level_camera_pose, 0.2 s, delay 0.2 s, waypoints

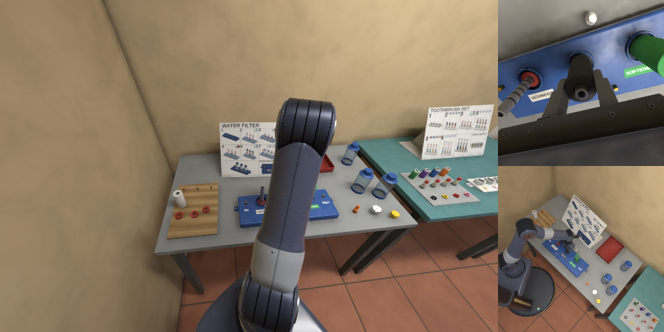R 173 619 537, 0 100 0, 99 0 11, 38. Base. Camera 731, 0 67 74, 100 0 0
R543655384500600500599500511038 B500500500

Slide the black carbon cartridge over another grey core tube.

R543656384500600500599500511000
